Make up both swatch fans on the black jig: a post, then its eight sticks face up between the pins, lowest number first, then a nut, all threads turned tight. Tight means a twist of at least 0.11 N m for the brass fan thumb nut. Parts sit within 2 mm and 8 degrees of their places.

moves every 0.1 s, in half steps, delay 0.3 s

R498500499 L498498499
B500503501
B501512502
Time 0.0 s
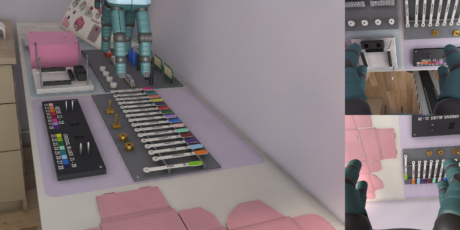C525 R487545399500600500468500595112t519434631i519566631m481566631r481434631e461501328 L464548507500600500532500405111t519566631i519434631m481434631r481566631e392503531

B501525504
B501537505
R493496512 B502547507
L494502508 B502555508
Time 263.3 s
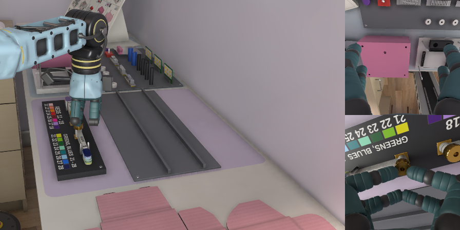C525 R463600436500600500506500600009t519487609i519513609m481505608r481494608e425541370 L438547573500600500539500408111t519566631i519434631m481434631r481566631e364503592

R484502485500624500500
R483502486500624500500
R480502490500622500500
R478502493500622500500
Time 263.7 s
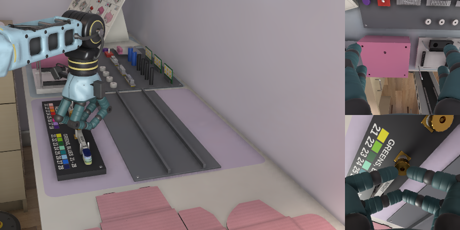C525 R462600433500600500572500570009t519487609i519513609m481505608r481494608e423539367 L438547572500600500539500408111t519566631i519434631m481434631r481566631e364503592

R478502495500622500500
R478502498498622499500
R478502503498622499500
R478502505498622499500
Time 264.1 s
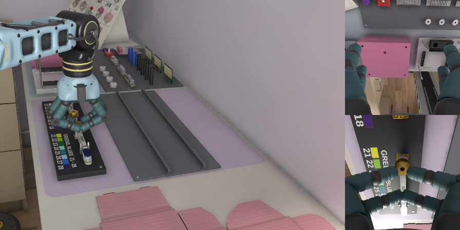C525 R459600432500600500598500519009t519487609i519513609m481505608r481494608e421539366 L438547572500600500539500408111t519566631i519434631m481434631r481566631e364503592

R480502509500622500500
R481502511500622500500
R484502513500622500500
R488502516500622500500
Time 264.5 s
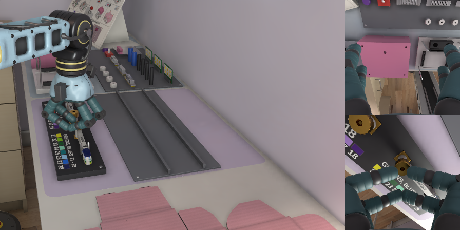C525 R456600433500600500586500449009t519487609i519513609m481505608r481494608e419540366 L438547572500600500539500408111t519566631i519434631m481434631r481566631e364503592

R489502517500622500500
R492502519500618500500
R495502519500612500500e498540522
R498502516500594500500
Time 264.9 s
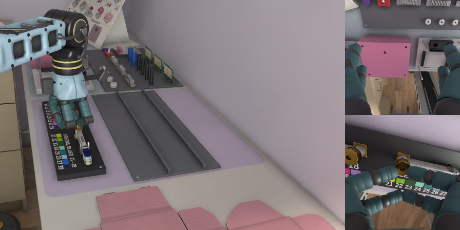C525 R454600435500600500537500407009t519487609i519513609m481505608r481494608e418545367 L438547573500600500539500408111t519566631i519434631m481434631r481566631e364503592

R499502512500574500500
R499502507500548500500
R499502504500528500500
hold
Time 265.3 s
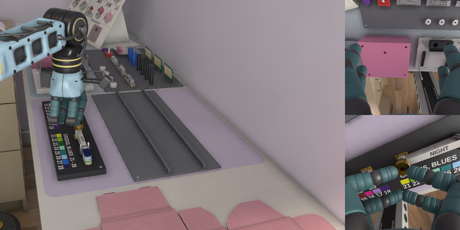C525 R454600437500600500489500401009t519487609i519513609m481505608r481494608e418551370 L438547572500600500539500408111t519566631i519434631m481434631r481566631e364503592

hold
hold
hold
Rt500503498i500495497m500497498r500503498
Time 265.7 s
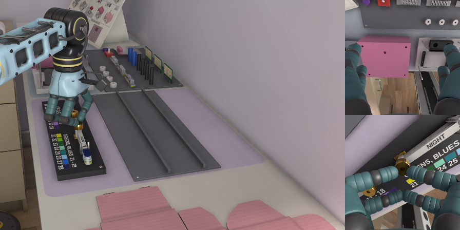C525 R454600438500600500473500404009t519487609i519513609m481505608r481494608e418552371 L438547572500600500539500408111t519566631i519434631m481434631r481566631e364503592

Rt500501500i500499500m500499500r500501500
Rt500498500i500502500m500502500r500498500
Rt500496500i500504500m500504500r500496500
Rt500493500i500507500m500508499r500492499
Rt500493500i500507500m500510500r500491500
R498498499t500498501i500502501m500508501
Rm500505501r500495501
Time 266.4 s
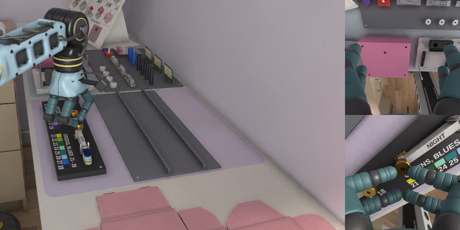C525 R454600438500600500473500404019t519482609i519517609m481511608r481488608e418552371 L438547572500600500539500408111t519566631i519434631m481434631r481566631e364503592

R497498498500494500500
R498500496500480500500t500501500i500499500
R498500493500458500500
R497500488500426500500
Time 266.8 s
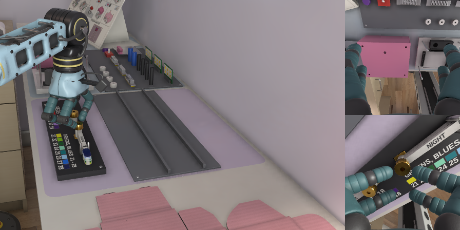C525 R454600438500600500474500403021t519482609i519518609m481517609r481482609e418552371 L438547572500600500539500408111t519566631i519434631m481434631r481566631e364503592

R499498482500398500500
R502498478500374500500
R507498478500360500500
R512498479500352500500
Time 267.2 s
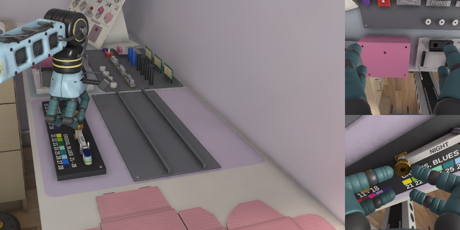C525 R454600436500600500514500401020t519482609i519518609m481517609r481482609e418548369 L438547572500600500539500408111t519566631i519434631m481434631r481566631e364503592

R515498481500348500500
R518498484500346500500
R520498488500344500500
R522498495500344500500
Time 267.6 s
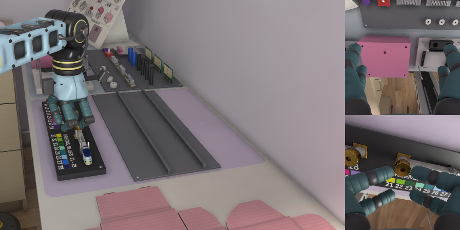C525 R456600433500600500580500441020t519482609i519518609m481517609r481482609e419542366 L438547572500600500539500408111t519566631i519434631m481434631r481566631e364503592

R523498500499344502500
R522498505499346502500
R521500509500346500500
R517498514500346500500
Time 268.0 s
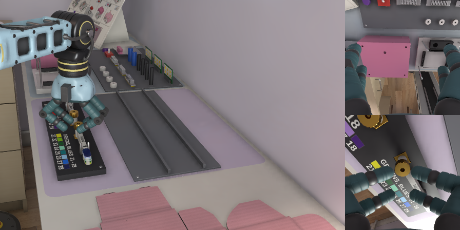C525 R459600432500600500599500510020t519482609i519518609m481517609r481482609e421539366 L438547572500600500539500408111t519566631i519434631m481434631r481566631e364503592

R514500518500344500500
R511498521500344500500
R507498523500344500500
R501498524500346500500
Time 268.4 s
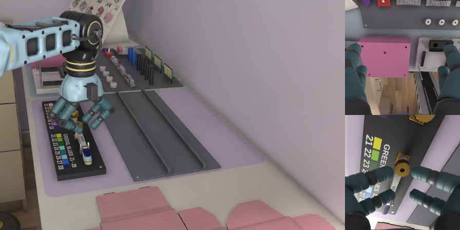C525 R462600434500600500559500580020t519482609i519518609m481517609r481482609e423540368 L438547572500600500539500408111t519566631i519434631m481434631r481566631e364503592

R496500525500346500500
R490498523500346500500
R487498520500344500500
R482498516500344500500
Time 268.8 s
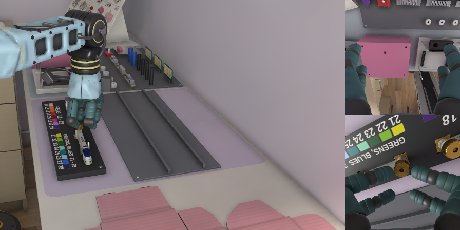C525 R463600438500600500470500595020t519482609i519518609m481517609r481482609e426541371 L438547572500600500539500408111t519566631i519434631m481434631r481566631e364503592

R479500514500344500500
R477500510500346500500
R475500506500346500500
R473500499500346500500
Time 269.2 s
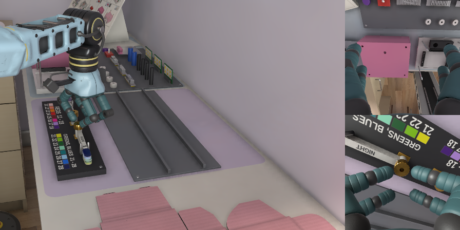C525 R460600441500600500409500541020t519482609i519518609m481517609r481482609e427541372 L438547572500600500539500408111t519566631i519434631m481434631r481566631e364503592

R474498495500348500500
R477498490500354500500
R480498490500368500500t500505500i500495500m500495501r500505501
R486500489499394502500
